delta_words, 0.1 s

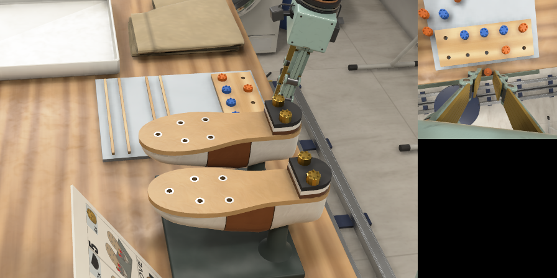R 204 848 1236, -17 98 1, 8 0 100, 33. Base. Camera 1737, 3 62 79, 100 -5 0

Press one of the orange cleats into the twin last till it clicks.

R left 1 down 2 tipaway 0 B500500500
